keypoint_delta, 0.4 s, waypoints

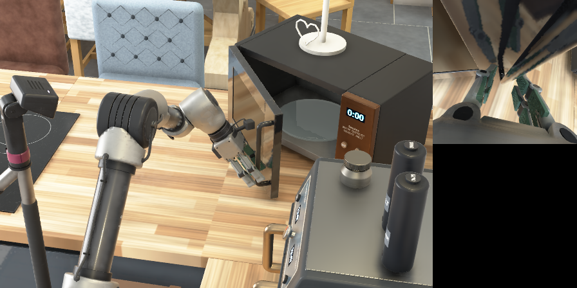R 101 1157 1576, 58 81 -6, -10 0 -99, 42. Camera 1249, 0 56 83, 100 0 0

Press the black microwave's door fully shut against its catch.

R499500500497500457505500542
